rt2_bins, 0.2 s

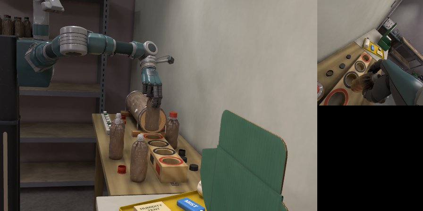R 521 -451 220, -1 0 -100, 7 -100 0, 46, tips 15 17 124, 23 78 126, 6 77 125, -10 43 56, -22 41 51. Base. Camera 201 -1799 489, 24 95 -20, 97 -23 7

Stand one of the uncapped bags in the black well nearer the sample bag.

0 139 112 116 128 128 128 173 128 128 128 128 128 128 128 128 128 128 128 128 128 128 128 128 128 128
